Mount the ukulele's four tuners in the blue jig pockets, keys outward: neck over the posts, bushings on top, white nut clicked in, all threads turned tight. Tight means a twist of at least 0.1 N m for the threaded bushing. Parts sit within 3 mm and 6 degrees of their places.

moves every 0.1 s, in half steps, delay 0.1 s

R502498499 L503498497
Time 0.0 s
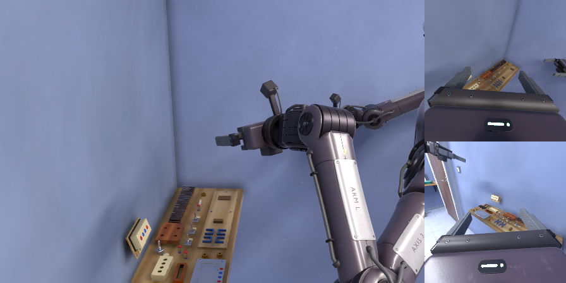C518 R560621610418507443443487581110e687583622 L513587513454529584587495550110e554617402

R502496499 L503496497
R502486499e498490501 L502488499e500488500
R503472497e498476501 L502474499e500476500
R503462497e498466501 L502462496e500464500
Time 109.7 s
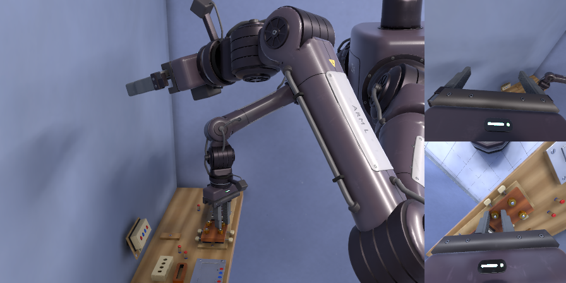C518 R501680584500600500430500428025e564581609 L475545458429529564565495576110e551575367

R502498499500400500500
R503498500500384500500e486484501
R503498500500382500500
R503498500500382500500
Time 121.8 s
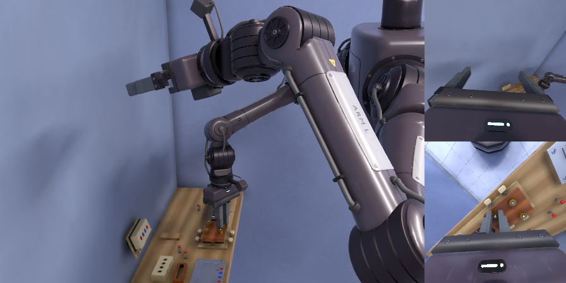C518 R501680584500600500430500428023e564581609 L475545458429529564565495576110e551575367

hold
R503492500500474500500
R503484500500430500500
R503480500500398500500
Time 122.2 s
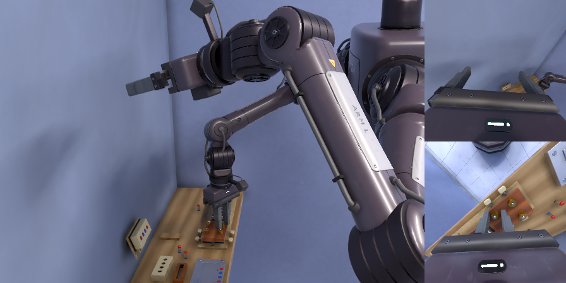C518 R501679584500600500442500419026e564580610 L475545458429529564565495576110e551575367

R502482499500388500500
R500484500500386500500
R501486502500386500500e487478503
R498488501501386502500
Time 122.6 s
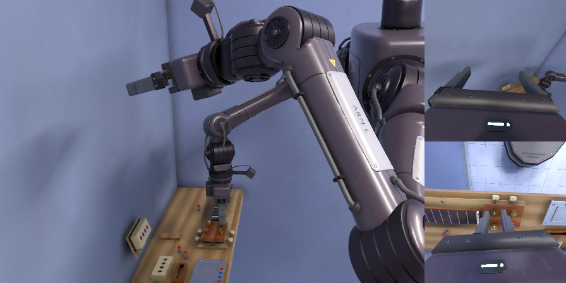C518 R501676583500600500522500402026e563576611 L475545458429529564565495576110e551575367

R493492501501386502500
R490494500500386500500
R488496502500388500500
R488498502500388500500
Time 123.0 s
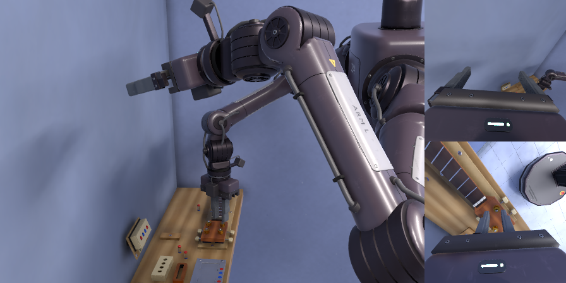C518 R499674584500600500588500453026e560573610 L475545458429529564565495576110e551575367

R486500501501386502500e475486492
R484500503501386502500
R484498503500386500500
R487498503500386500500
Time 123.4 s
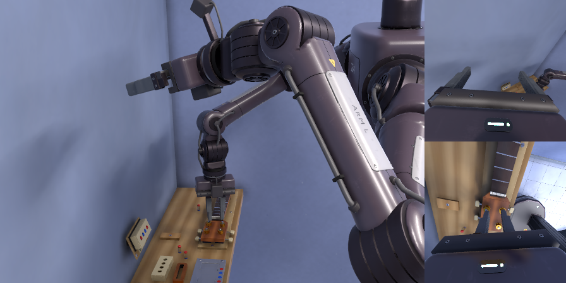C518 R495675584500600500593500536026e556570609 L475545458429529564565495576110e551575367

R486498501501388502500
R488498502501388502500
R490498500500386500500e477482490
R493500501500386500500e477480490
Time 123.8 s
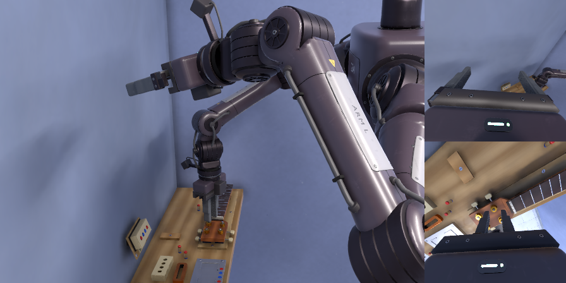C518 R492674585500600500534500594026e552567608 L475545458429529564565495576110e551575367

R496504501500388500500
R501508502500386500500
R502510499500386500500
R502510499501386502500
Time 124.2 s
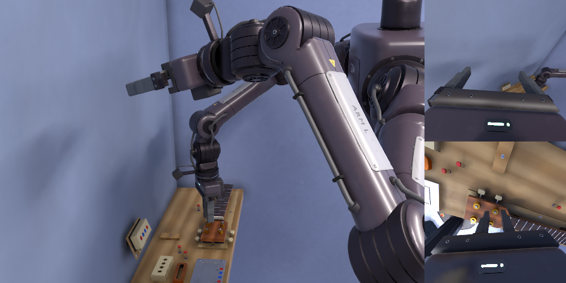C518 R491676585500600500451500587026e549564606 L475545458429529564565495576110e551575367

R503512500500388500500
R503510500498388501500
R503510500498386501500e480484488
R503506500500412500500e479486486
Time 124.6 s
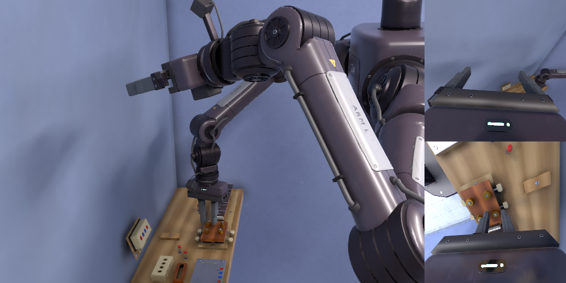C518 R491679585500600500402500520026e546561604 L475545458429529564565495576110e551575367

R502502499500458500500
hold
R503498500
hold
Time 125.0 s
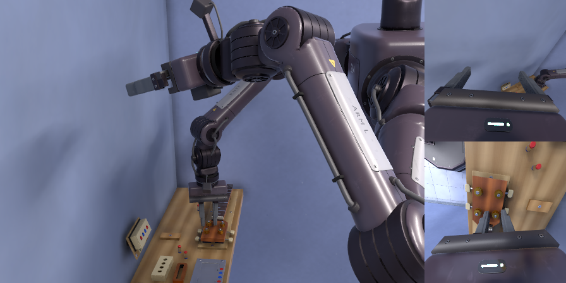C518 R491679585500600499400500491026e545560604 L475545458429529564565495576110e551575367

hold
R500498500501500502497
R500498500503500500482
hold
R502498499500500500500
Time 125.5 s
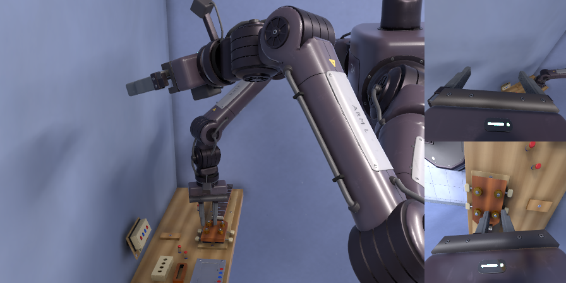C518 R491679585500600501400500491019e544560603 L475545458429529564565495576110e551575367

hold
hold
hold
R502500499500508500500
R502500499500548500500
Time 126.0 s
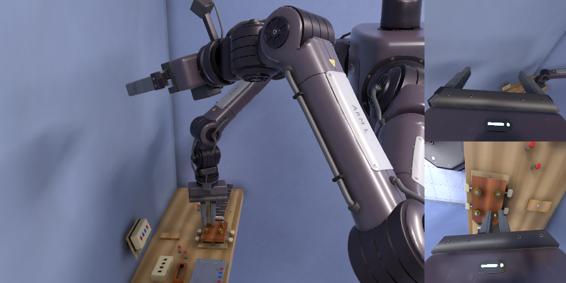C518 R491679585500600501400500492014e544560603 L475545458429529564565495576110e551575367

R502500499498590501500
R503500500498608501500
R503500500500612500500
R503500500500614500500
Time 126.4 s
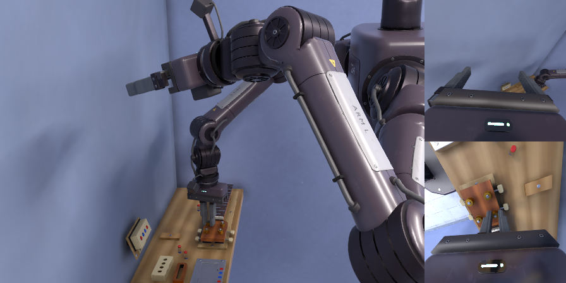C518 R491679585500600500416500554013e547565605 L475545458429529564565495576110e551575367

R503500500500614500500
R503500500500614500500e507516499
R504500499500614500500
R504500499500614500500
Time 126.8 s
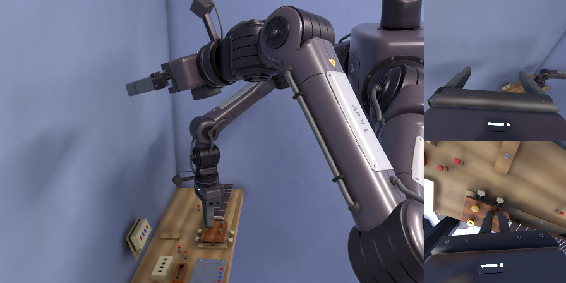C518 R491679585500600500487500599013e549569606 L475545458429529564565495576110e551575367

R503500497500612500500
R503500497498612501500
R503500497498614501500
R503500497500614500500
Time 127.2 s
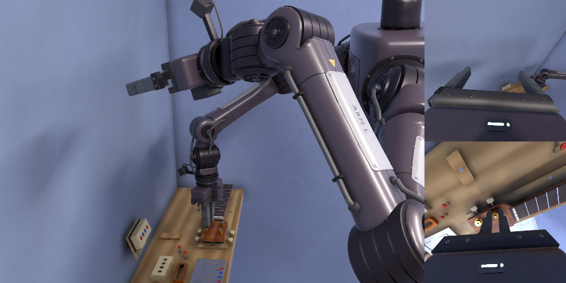C518 R491679585500600500566500575013e552573606 L475545458429529564565495576110e551575367

R503500497500612500500e501514494
R503500497498612501500
R502500499498614501500
R502500499498614501500
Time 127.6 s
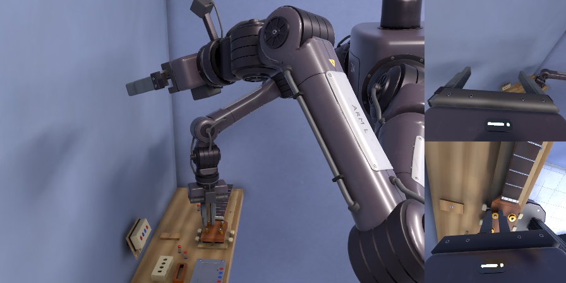C518 R491679585499600501600501499013e554577606 L475545458429529564565495576110e551575368

R502500499500614500500
R500500497500614500500
R500500497498614501500
R500500497498614501500e502512496
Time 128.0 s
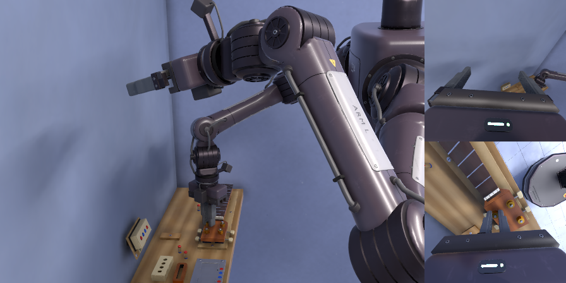C518 R491679585500600501564501423013e556581605 L475545458429529564565495576110e551575368

R502500499498612501500
R502500499498612501500
R502498499498614501500
R502498499498614501500
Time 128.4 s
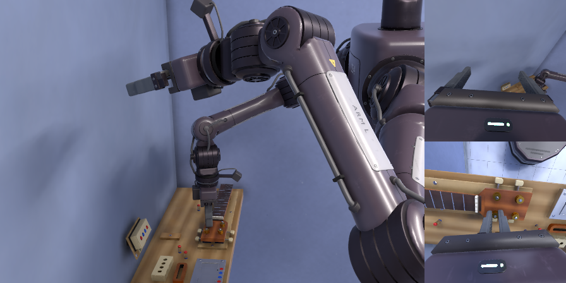C518 R491679585500600500484500401013e558584604 L475545458429529564565495576110e551575367

R500500500500606500512
R500500500500568500500
R502498499500528500500
hold
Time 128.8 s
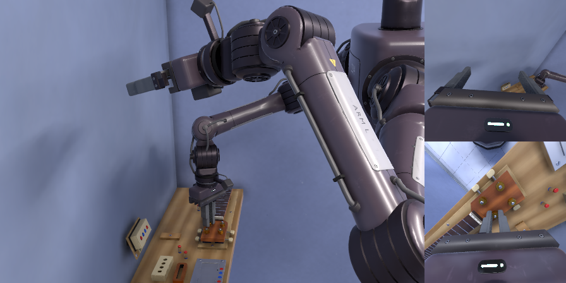C518 R491679585500600500429501429015e558587603 L475545458429529564565495576110e551575367

hold
hold
hold
hold
hold
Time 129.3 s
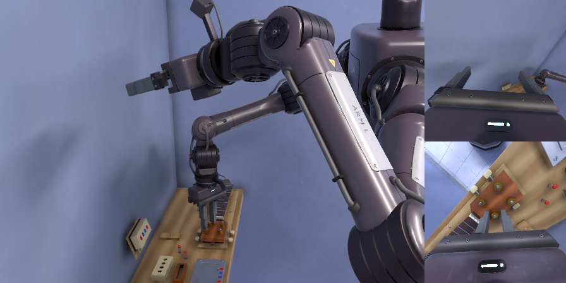C518 R491679585500600500429501430025e558587603 L475545458429529564565495576110e551575367

hold
R500500500500450500500
R500500500500400500500
R503498500500384500500e489478506
R503498500500382500500
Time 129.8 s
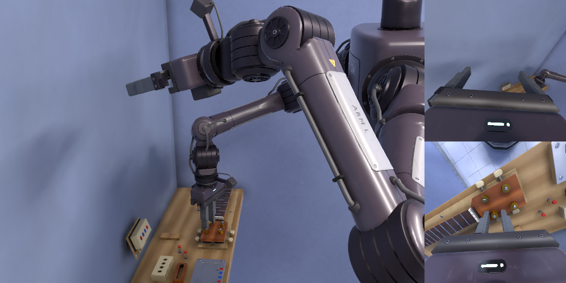C518 R490680585500600500469500405025e557584604 L475545458429529564565495576110e551575367

R503498500500380500500
R502498499500382500500
R502498499500382500500
R503498500500382500500
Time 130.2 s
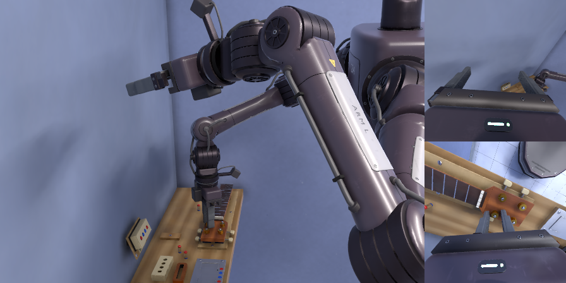C518 R491680585500600500554500416025e555581605 L475545458429529564565495576110e551575367

R503498500500382500500e486478501
R503498500500382500500
R501498502500382500500
R503500500500380500500
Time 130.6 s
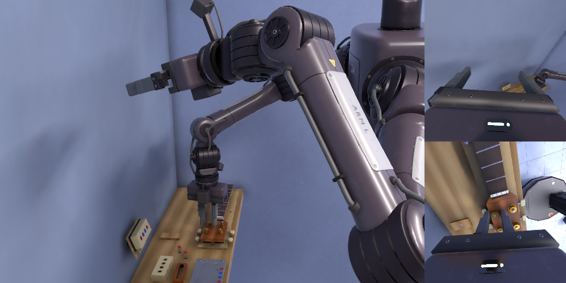C518 R491680585500600500599500490025e554576606 L475545458429529564565495576110e551575367

R502498499500380500500
R502498499500382500500
R502498499500382500500e485478497
R503498500500382500500
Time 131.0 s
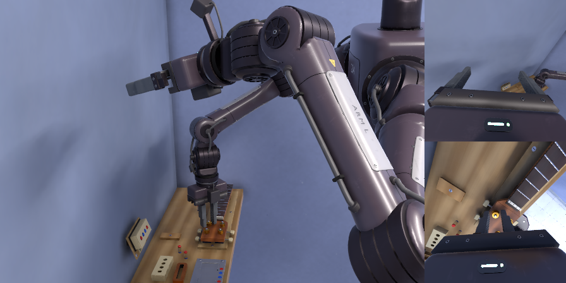C518 R491680585500600500570500572025e551572606 L475545458429529564565495576110e551575367

R502498499500382500500
R503500500500382500500
R503498500500382500500
R503498500500382500500
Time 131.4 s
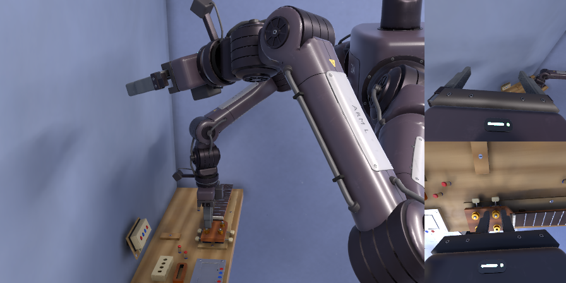C518 R491680585500600500488500599025e549568605 L475545458429529564565495576110e551575367

R502498499500380500500e480476491
R502498499500388500482
R500498500500432500500
R503500500500476500500
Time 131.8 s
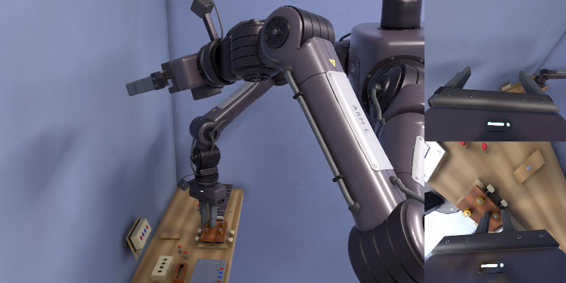C518 R491679585500600500419500558025e546564604 L475545458429529564565495576110e551575367

hold
hold
R503498500
R503498500500510500500
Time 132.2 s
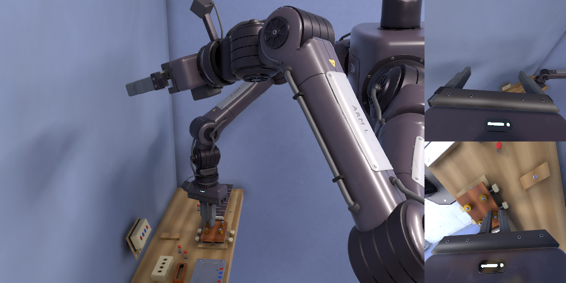C518 R491680585500600500416500554014e546564604 L475545458429529564565495576110e551575367

R503498500500550500500
R503498500500594500500
R504498499498614501500
R504498499498616501500
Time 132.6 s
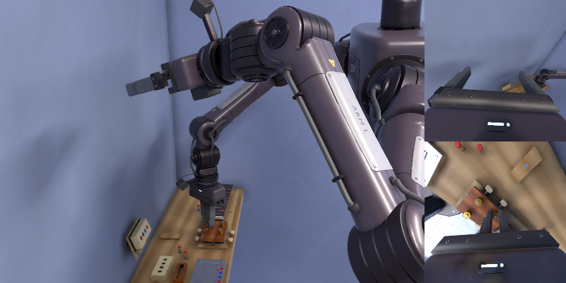C518 R490680585500600500451500587014e549567605 L475545458429529564565495576110e551575367

R504498499500618500500
R504498499500618500500
R503498497500618500500
R502500499500618500500e501516494
